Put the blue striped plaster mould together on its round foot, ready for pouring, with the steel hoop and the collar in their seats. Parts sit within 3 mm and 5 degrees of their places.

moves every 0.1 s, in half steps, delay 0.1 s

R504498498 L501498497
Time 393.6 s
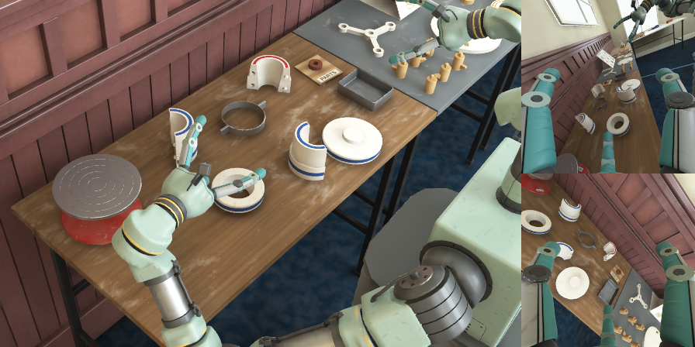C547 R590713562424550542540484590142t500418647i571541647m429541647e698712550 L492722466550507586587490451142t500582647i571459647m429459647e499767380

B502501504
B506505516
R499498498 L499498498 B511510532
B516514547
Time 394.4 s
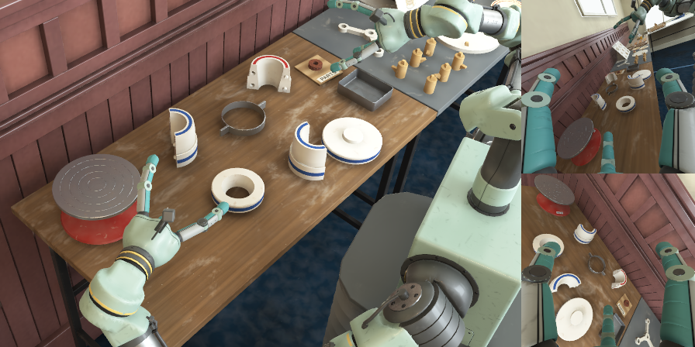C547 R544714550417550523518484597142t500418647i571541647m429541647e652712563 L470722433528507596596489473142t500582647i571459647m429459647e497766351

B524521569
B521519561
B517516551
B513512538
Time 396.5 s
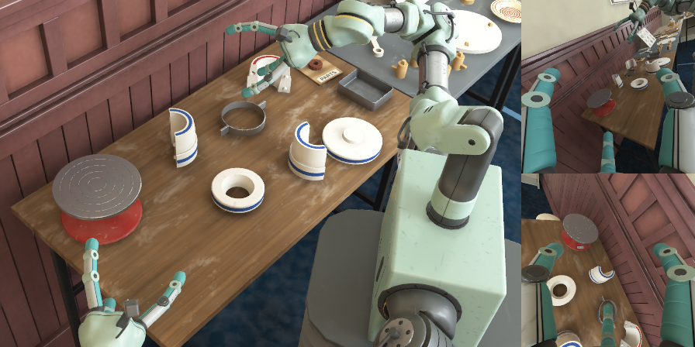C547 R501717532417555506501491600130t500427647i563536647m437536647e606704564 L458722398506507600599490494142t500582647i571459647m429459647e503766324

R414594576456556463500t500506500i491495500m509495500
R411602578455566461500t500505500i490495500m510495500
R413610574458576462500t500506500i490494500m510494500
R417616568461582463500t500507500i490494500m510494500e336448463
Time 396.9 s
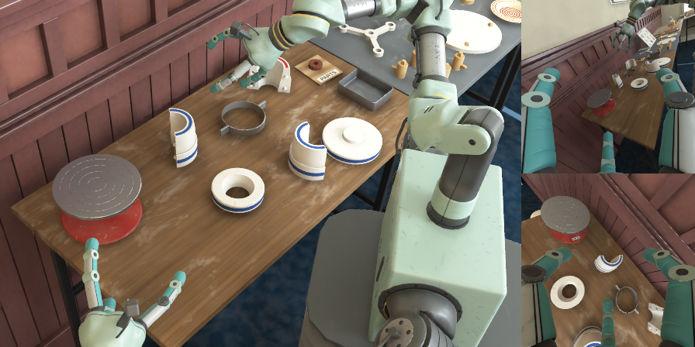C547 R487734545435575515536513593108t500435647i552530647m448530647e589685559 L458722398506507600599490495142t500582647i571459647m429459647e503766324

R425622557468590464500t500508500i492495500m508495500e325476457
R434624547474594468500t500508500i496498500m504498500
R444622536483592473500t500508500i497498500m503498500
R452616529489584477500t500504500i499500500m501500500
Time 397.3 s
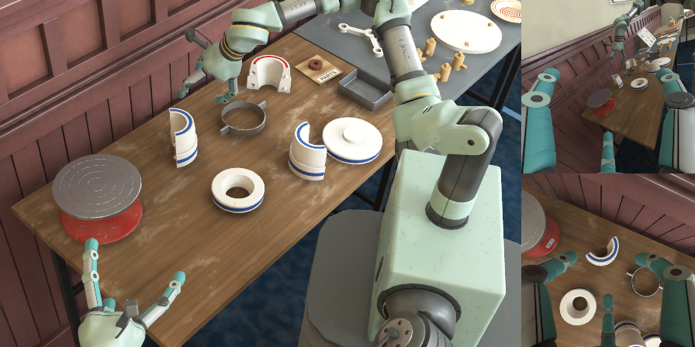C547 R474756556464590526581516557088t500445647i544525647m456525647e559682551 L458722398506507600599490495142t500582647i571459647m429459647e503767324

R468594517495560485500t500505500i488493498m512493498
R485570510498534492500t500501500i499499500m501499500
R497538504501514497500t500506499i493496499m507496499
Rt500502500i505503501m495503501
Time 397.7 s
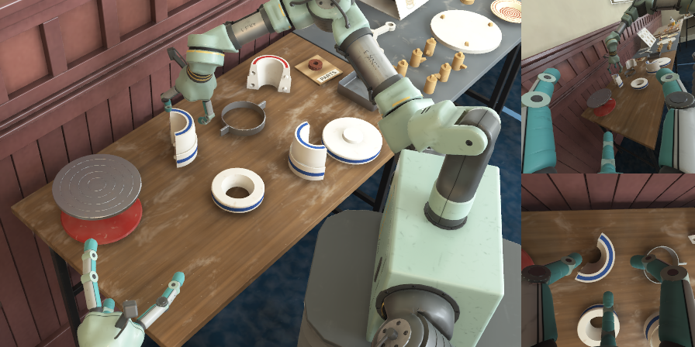C547 R469774560483593532596508526076t500450647i538522646m462522646e544688546 L458722398506507600599490494142t500582647i571459647m429459647e503767324

hold
hold
Ri502501500m498501500
hold
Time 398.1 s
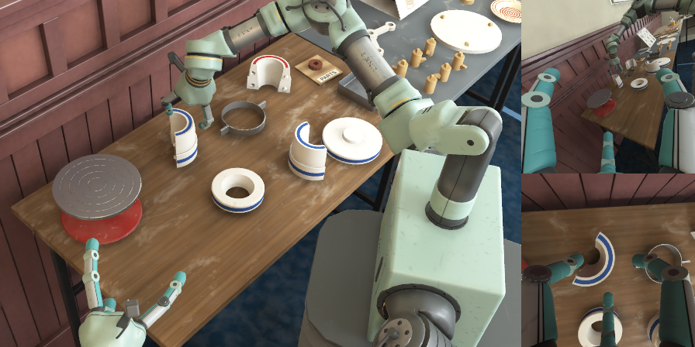C547 R469774560484593532596508525081t500451647i542524647m458524647e543688546 L458722398506507600599490494142t500582647i571459647m429459647e503767324

hold
R504496498
R504494500
R504494500
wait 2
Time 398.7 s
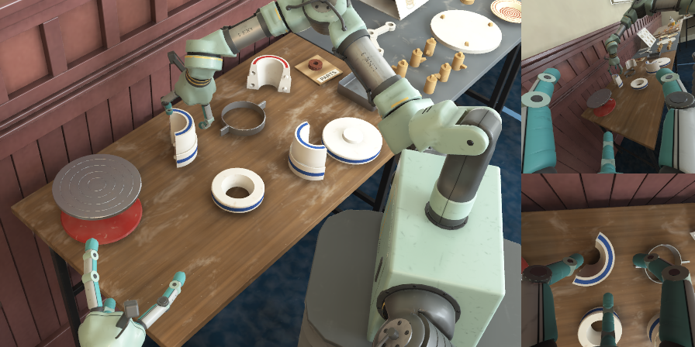C547 R469774560483593532596508526081t500451647i542524647m458524647e543688546 L458722398506507600599490494142t500582647i571459647m429459647e503767324

hold
R503516501t500508500i493496500m507496500
R503536501t500504499i495497499m505497499
R504558503t500515497i481489496m519489496
R503566501t500505500i496498500m504498500
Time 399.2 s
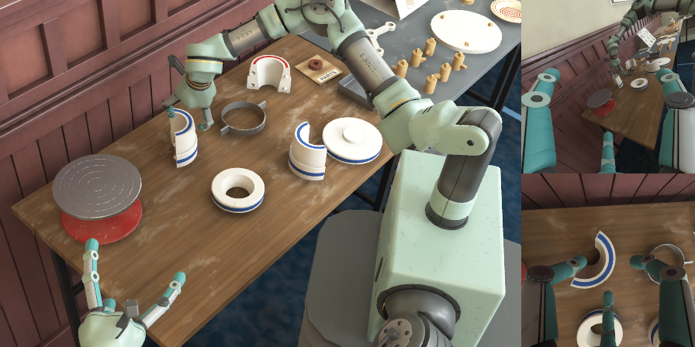C547 R469779560484593532596508525065t500458646i535520646m465520646e542691546 L458722398506507600599490494142t500582647i571459647m429459647e503767324

R503558501t500504501i498499501m502499501
R502542499t500507499i491495498m509495498
R502522499t500500501i501500501m499500501
hold
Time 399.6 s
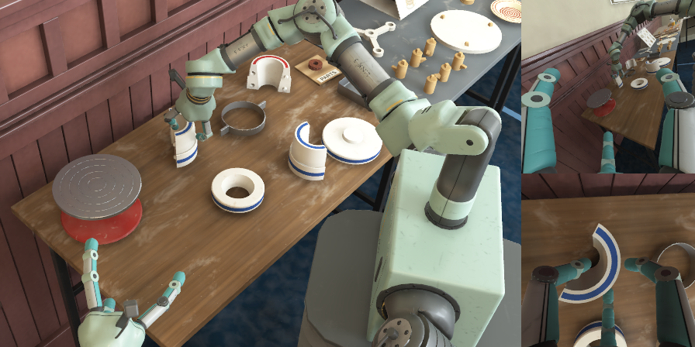C547 R469788560484593532596508525050t500465646i528516646m472516646e540696546 L458722398506507600599490494142t500582647i571459647m429459647e503767324

Rt500496501
Ri503502500m497502500
hold
Rt500504500i495498500m505498500
Rt500505500i496498500m504498500
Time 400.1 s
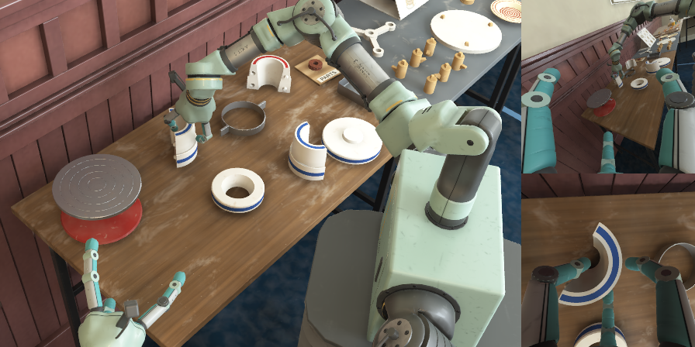C547 R469788560483593532596508526057t500463647i532518647m468518647e540696546 L458722398506507600599490494142t500582647i571459647m429459647e503767324

Rt500505500i496498500m504498500
Rt500505500i496497500m504497500
Rt500505500i496497500m504497500
Rt500505500i496497500m504497500
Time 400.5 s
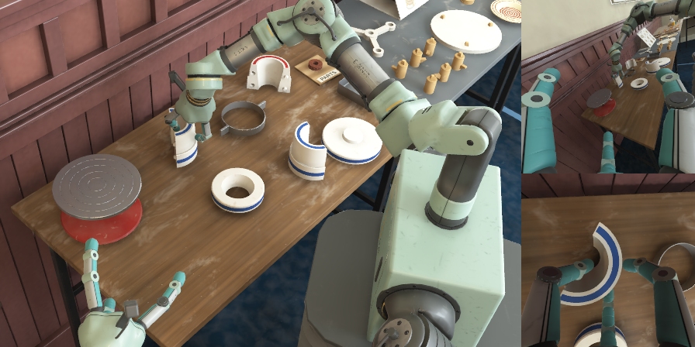C547 R469788560483593532596508526046t500469647i527516647m473516647e540696546 L458722398506507600599490494142t500582647i571459647m429459647e503767324

Rt500505500i496497500m502499500
Rt500505500i495498500m500500499
Rt500505500i499500500
Rt500505500
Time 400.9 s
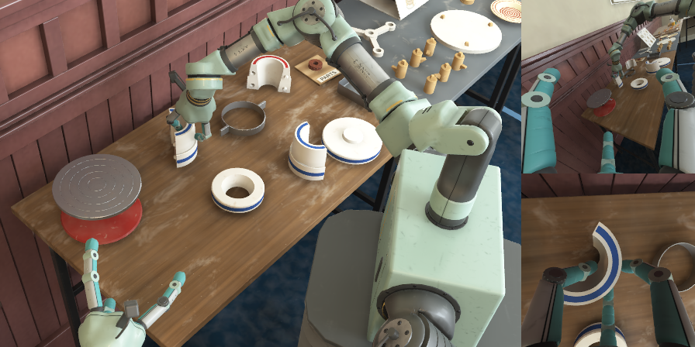C547 R469788560483593532596508525038t500476647i523514647m474515646e540696546 L458722398506507600599490494142t500582647i571459647m429459647e503767324

Rt500505500
Rt500505500m499500500
Rt500505500
Rt500505500
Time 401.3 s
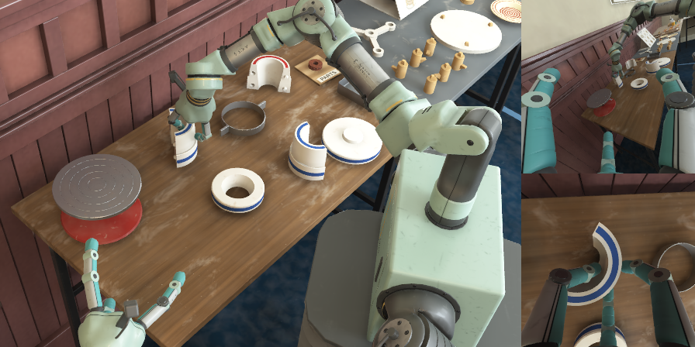C547 R469788560483593532596508525035t500482647i524515647m474515646e540696546 L458722398506507600599490494142t500582647i571459647m429459647e503767324

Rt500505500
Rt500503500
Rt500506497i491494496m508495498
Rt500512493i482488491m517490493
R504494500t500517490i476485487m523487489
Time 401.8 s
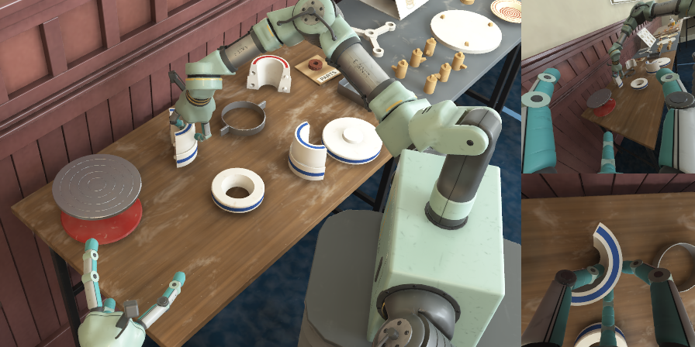C547 R469788560483593532596508525028t500485646i520514646m477515645e540696546 L458722398506507600599490494142t500582647i571459647m429459647e503767324

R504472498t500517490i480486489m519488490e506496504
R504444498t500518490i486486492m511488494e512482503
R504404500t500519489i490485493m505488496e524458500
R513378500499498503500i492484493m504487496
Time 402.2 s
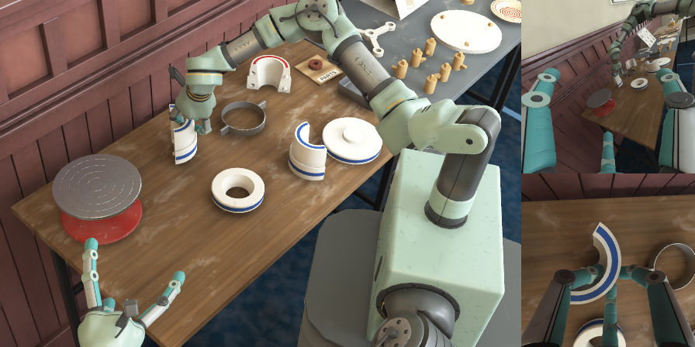C547 R470781560484593532596508526019t500485646i511513643m486514643e542693547 L458722398506507600599490494142t500582647i571459647m429459647e503767324

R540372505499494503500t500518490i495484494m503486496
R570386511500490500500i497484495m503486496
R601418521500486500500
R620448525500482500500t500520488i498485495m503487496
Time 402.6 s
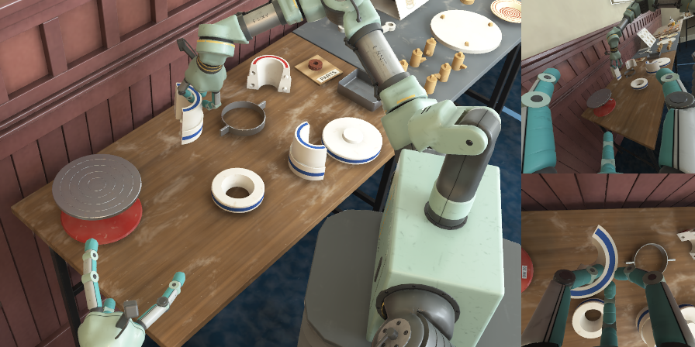C547 R482761563481593531594509532017t500484646i511511643m485511643e557682550 L458722398506507600599490494142t500582647i571459647m429459647e503767324

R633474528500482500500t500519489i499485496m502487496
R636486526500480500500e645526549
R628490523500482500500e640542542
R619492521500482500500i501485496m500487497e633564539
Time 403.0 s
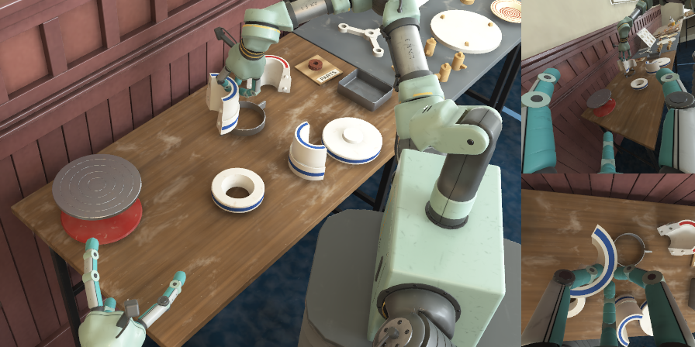C547 R505759568477593528590509543017t500484646i511510643m485511643e583685559 L458722398506507600599490494142t500582647i571459647m429459647e503767324

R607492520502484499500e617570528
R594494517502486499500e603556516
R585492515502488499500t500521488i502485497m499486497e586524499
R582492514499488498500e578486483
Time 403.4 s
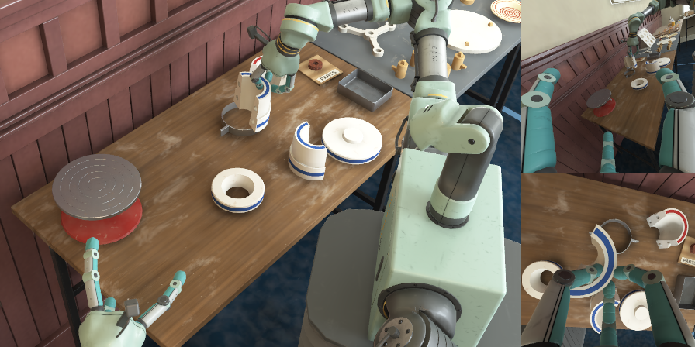C547 R519759570475593527586509550017t500484647i511510643m485511643e604695562 L458722398506507600599490494142t500582647i571459647m429459647e503766324

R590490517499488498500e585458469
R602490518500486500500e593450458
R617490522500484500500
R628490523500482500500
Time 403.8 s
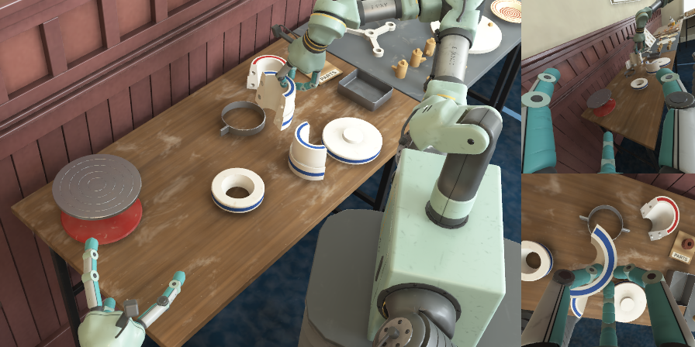C547 R538758574473593524581509558017t500483647i512509643m485510643e620687555 L458722398506507600599490494142t500582647i571459647m429459647e503766324

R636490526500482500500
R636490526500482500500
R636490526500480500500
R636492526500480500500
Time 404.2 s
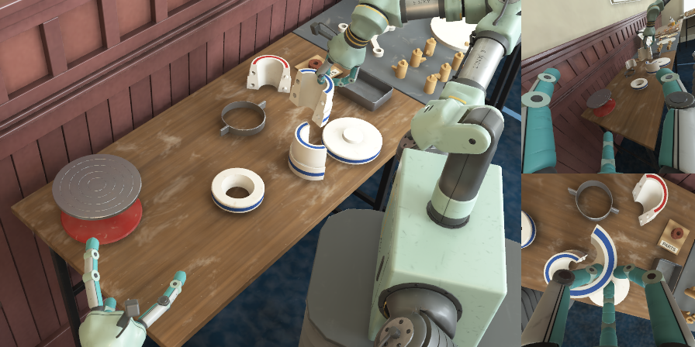C547 R561757579470593520573509567017t500483647i512509643m485510643e640682542 L458722398506507600599490494142t500582647i571459647m429459647e503766324

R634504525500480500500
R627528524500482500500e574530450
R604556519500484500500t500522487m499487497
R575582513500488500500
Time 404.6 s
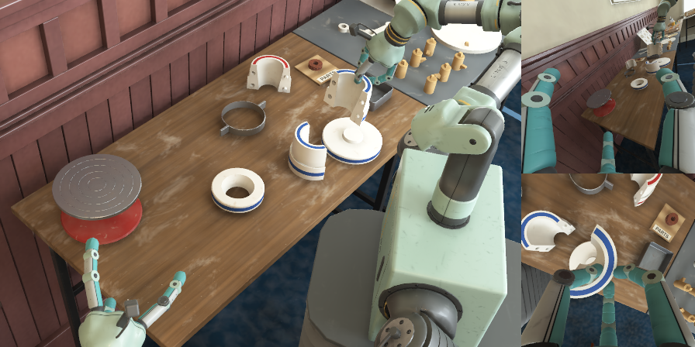C547 R582764583467593517566509575017t500484647i512509643m485510643e654686532 L458722398506507600599490494142t500582647i571459647m429459647e503766324

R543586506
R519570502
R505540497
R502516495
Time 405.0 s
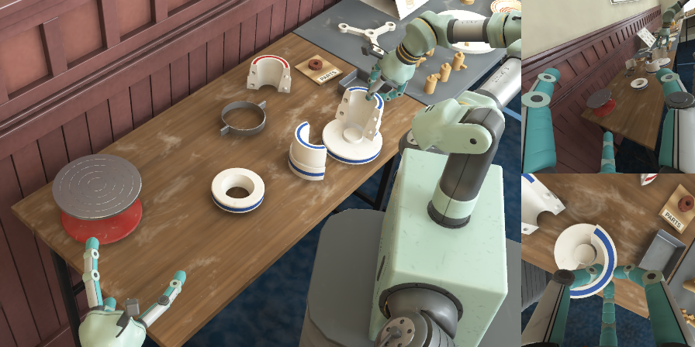C547 R585776584467593516564509576017t500484647i512509643m484510643e655692534 L458722399506507600599490494142t500582647i571459647m429459647e503766324

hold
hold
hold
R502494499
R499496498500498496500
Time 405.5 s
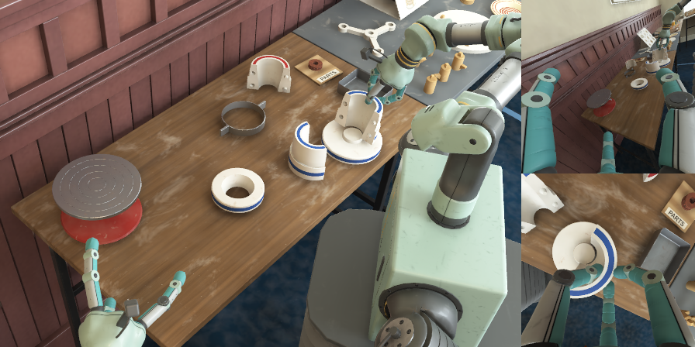C547 R586776584468593517564509576017t500484647i512509643m484510643e655692534 L458722398506507600599490494142t500582647i571459647m429459647e503766324

R496498497502498490500
R493500494505498487500
R491500491505498487500
R490502489505498491500
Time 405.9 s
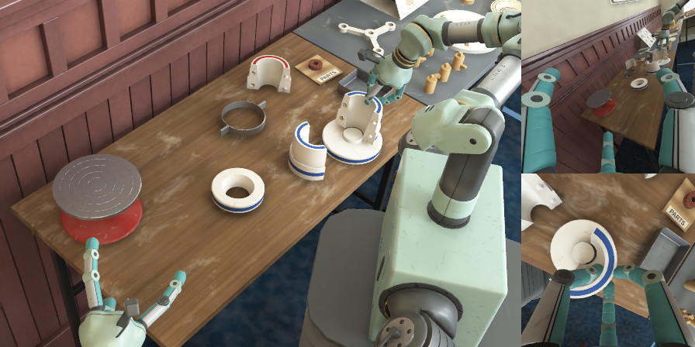C547 R585777584473595518564504577017t500484647i512509643m484510643e652689537 L458722398506507600599490495142t500582647i571459647m429459647e503766324

R495504489
R497502493
hold
hold
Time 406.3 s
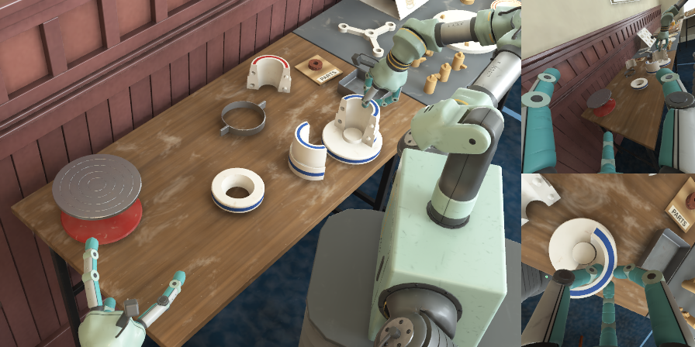C547 R584778583476595519564501577017t500483647i512509644m484510643e650689537 L458722398506507600599490494142t500582647i571459647m429459647e503766324

hold
R501498497t500517491i499493498m501494499
Rt500506497i500497499m500497499
Rt500499500i501500500m499500500
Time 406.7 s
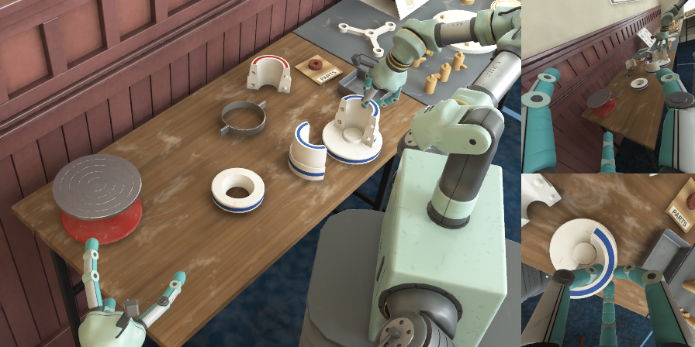C547 R583778582476595519564501577018t500483647i512510644m485511643e650689538 L458722398506507600599490494142t500582647i571459647m429459647e503766324

R504496498t500498500i502501500m498501500
Rt500497499i503501500m496502500
Rt500496499i504502500m495502500
Rt500484499i513506502m487507502
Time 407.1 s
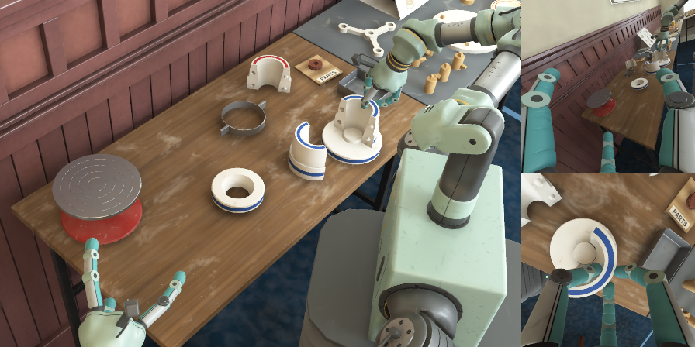C547 R584778582476595519563501577026t500478646i515512644m481512643e650689537 L458722398506507600599490494142t500582647i571459647m429459647e503766324

Rt500477500i521510503m480511503
Rt500482500m483509503
Rm491504501
Rt500498500
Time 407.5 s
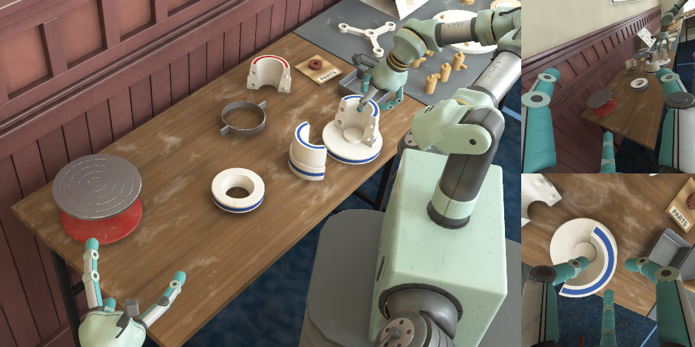C547 R584778582476595519563501577066t500458646i534520646m464522646e650689537 L458722398506507600599490494142t500582647i571459647m429459647e503766324

R502492499t500504500i499499500m504497500
R501470497i493495499m506496500
R499444498499502498500t500503500i498498500m503498500
R495420498498510501500t500505499i493496499m506496499
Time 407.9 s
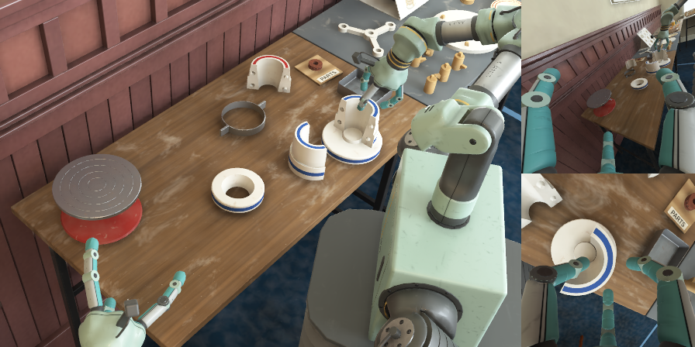C547 R583774582476595519564501577058t500462646i531518646m468518646e650687536 L458722398506507600599490494142t500582647i571459647m429459647e503766324

R487414500496522502500t500501500i502501500m499500500e495468485
R467436500492544506500m499501501e482480504
R450466502487568510500i503502501
R436490504484586514500
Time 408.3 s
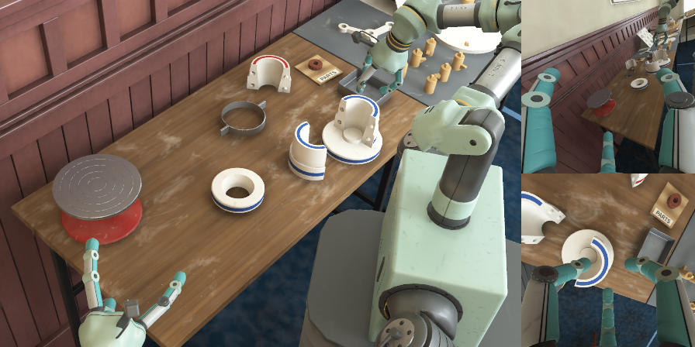C547 R577763583478595520583507555058t500463646i532519646m468519647e648683536 L458722398506507600599490494142t500582647i571459647m429459647e502766324

R429500505484596517500
R427504504484602518500
R426506502485604520500e445524553
R428506499486604522500
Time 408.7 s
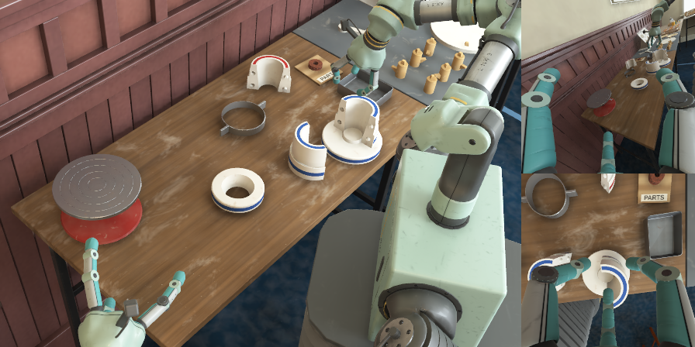C547 R566764584481595523598518505059t500463646i533519647m467519647e638684544 L458722398506507600599490494142t500582647i571459647m429459647e502766324

R432504492486604522500
R439504487489604523500
R441504479489604523500
R447504472488604526500
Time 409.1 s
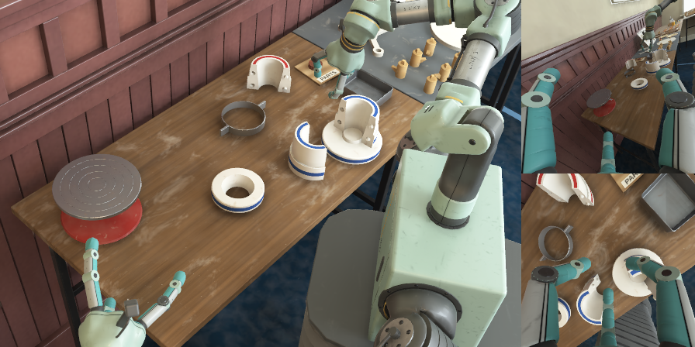C547 R554765582485595527579528445059t500463646i533519647m467519647e630689552 L458722398506507600599490494142t500582647i571459647m429459647e503766324

R452504465488602526500e457546536
R460504457488602526500e461550534
R464504448490602525500
R470504441490604525500
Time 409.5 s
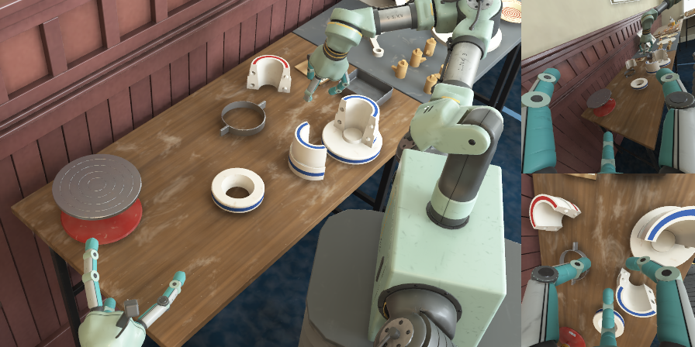C547 R546766576487595529528531409059t500463646i533519647m467519647e623697558 L458722398506507600599490494142t500582647i571459647m429459647e503766324

R474504435490604527500
R477504429489604527500
R482504424490602527500
R483506422490602527500
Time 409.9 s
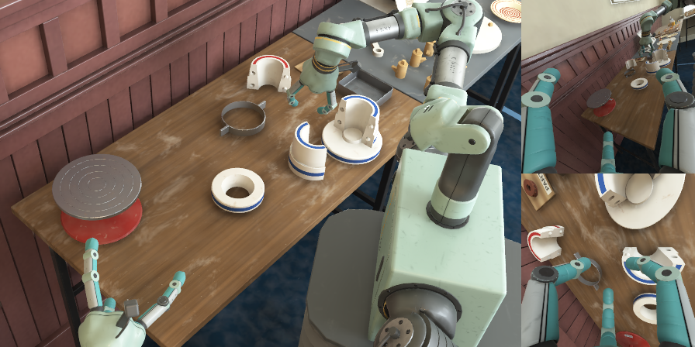C547 R542767564491595530465525410059t500463646i533519647m467519647e616706562 L458722398506507600599490494142t500582647i571459647m429459647e503766324

R486506423492600526500
R485510427492596526500
R489514434495586522500
R493526452497562517500
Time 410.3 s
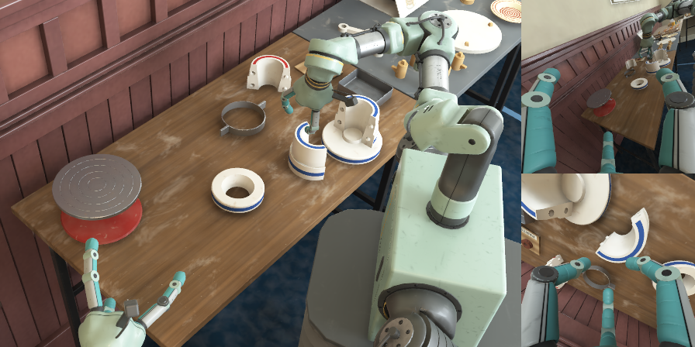C547 R539769551494595530418513444059t500463646i533519647m467519647e604719566 L458722398506507600599490494142t500582647i571459647m429459647e503766324

R497532470498538510500
R500524487498518505500
R504512494
R504502498
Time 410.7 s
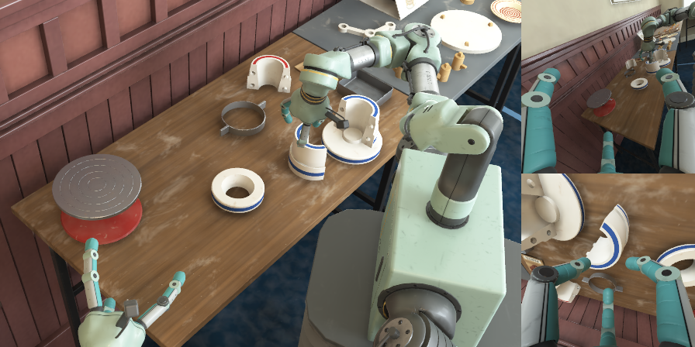C547 R538774548495595530409508459059t500463646i533519647m467519647e601724566 L458722398506507600599490494142t500582647i571459647m429459647e503766324

hold
hold
R503516501
R503536501
R504558500
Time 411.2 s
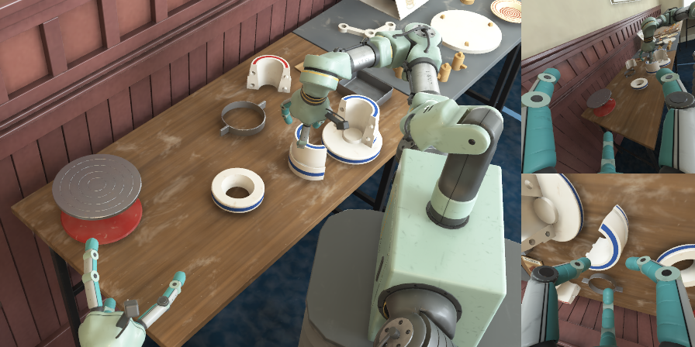C547 R538777548495595530409508459059t500463646i533519647m467519647e601724566 L458722398506507600599490494142t500582647i571459647m429459647e503766324

R504566500
R504558500500500500500
R504542498
R502522499
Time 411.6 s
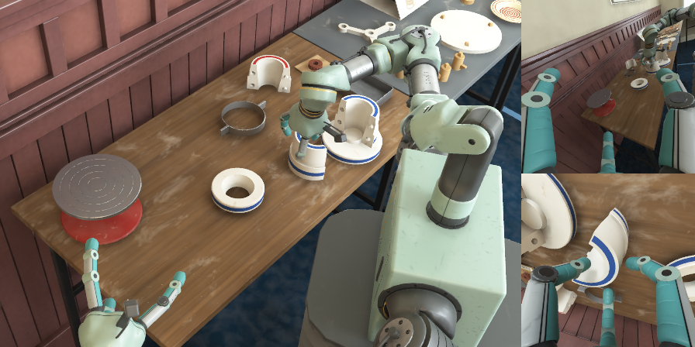C547 R538786548495595530409509459059t500463646i533519647m467519647e601726566 L458722398506507600599490494142t500582647i571459647m429459647e503766324

hold
hold
hold
Rt500503501i496498500m504497500
Rt500504501i495497500m505497500
